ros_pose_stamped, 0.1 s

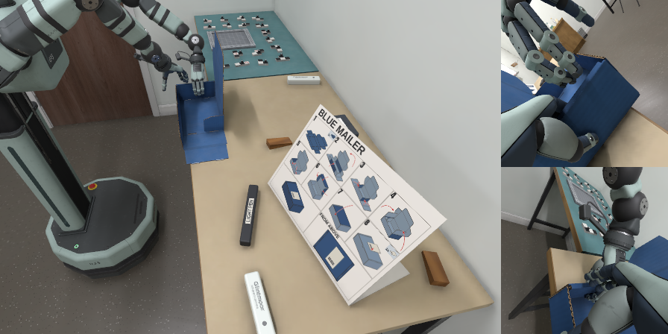R 474 96 885, -10 8 -99, 71 70 -2, 81, tips 13 -11 103, 18 90 104, 4 90 105, -10 90 102. L 562 136 814, -1 -10 -99, 5 99 -10, 3, tips 13 -36 102, 17 -53 104, 4 -52 104, -10 -51 101. Base. Camera 598 -1027 1511, 12 69 -71, 99 -16 1
right_pose: {position: {x: 0.4744, y: 0.0963, z: 0.8847}, orientation: {x: -0.387, y: -0.920, z: -0.017, w: 0.061}}
right_gripper: {position: 0.0806}
right_thumb: {thumb_x: 0.0128, thumb_y: -0.0106, thumb_z: 0.1030}
right_index: {index_x: 0.0178, index_y: 0.0896, index_z: 0.1039}
right_middle: {middle_x: 0.0035, middle_y: 0.0896, middle_z: 0.1053}
right_ring: {ring_x: -0.0102, ring_y: 0.0903, ring_z: 0.1023}
left_pose: {position: {x: 0.5625, y: 0.1364, z: 0.8141}, orientation: {x: -0.024, y: -0.998, z: 0.051, w: 0.002}}
left_gripper: {position: 0.0034}
left_thumb: {thumb_x: 0.0130, thumb_y: -0.0364, thumb_z: 0.1024}
left_index: {index_x: 0.0174, index_y: -0.0527, index_z: 0.1043}
left_middle: {middle_x: 0.0036, middle_y: -0.0523, middle_z: 0.1038}
left_ring: {ring_x: -0.0103, ring_y: -0.0512, ring_z: 0.1015}
base: {forward: 0.0000, left: 0.0000, turn_left: 0.000}

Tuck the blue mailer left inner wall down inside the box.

right_pose: {position: {x: 0.4741, y: 0.0962, z: 0.8849}, orientation: {x: -0.387, y: -0.920, z: -0.017, w: 0.061}}
right_thumb: {thumb_x: 0.0127, thumb_y: -0.0106, thumb_z: 0.1030}
right_index: {index_x: 0.0179, index_y: 0.0894, index_z: 0.1040}
right_middle: {middle_x: 0.0035, middle_y: 0.0895, middle_z: 0.1057}
right_ring: {ring_x: -0.0102, ring_y: 0.0906, ring_z: 0.1022}
left_pose: {position: {x: 0.5620, y: 0.1363, z: 0.8156}, orientation: {x: -0.024, y: -0.998, z: 0.051, w: 0.001}}
left_gripper: {position: 0.0000}
left_thumb: {thumb_x: 0.0162, thumb_y: -0.0634, thumb_z: 0.0854}
left_index: {index_x: 0.0164, index_y: -0.0364, index_z: 0.0977}
left_middle: {middle_x: 0.0039, middle_y: -0.0461, middle_z: 0.1014}
left_ring: {ring_x: -0.0099, ring_y: -0.0464, ring_z: 0.0996}
base: {forward: 0.0000, left: -0.0001, turn_left: 0.000}
